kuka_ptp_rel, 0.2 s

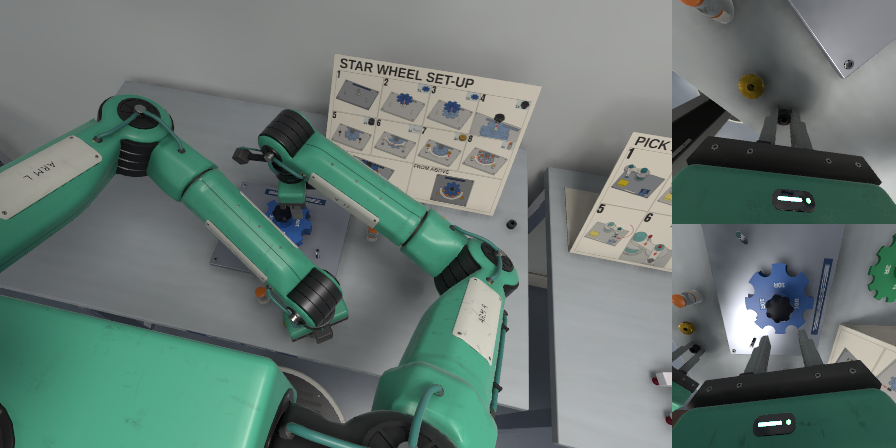R joints 51 20 -66 102 -126 104 147, 521 -35 116, 2 -1 -100, 98 22 2, 42. L joints 72 -7 -117 103 -114 71 -26, 301 -127 13, 0 1 -100, 58 -81 0, 19. Torso joints 770. Base. Camera 116 -201 825, 46 10 -88, 22 -98 1

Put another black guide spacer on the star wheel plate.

R: PTP_REL {A1 0.90, A2 5.82, A3 0.52, A4 1.14, A5 2.68, A6 -1.50, A7 -10.45}
L: PTP_REL {A1 2.58, A2 0.77, A3 2.18, A4 3.36, A5 1.60, A6 1.86, A7 1.08}
L: GRIP(0.2)
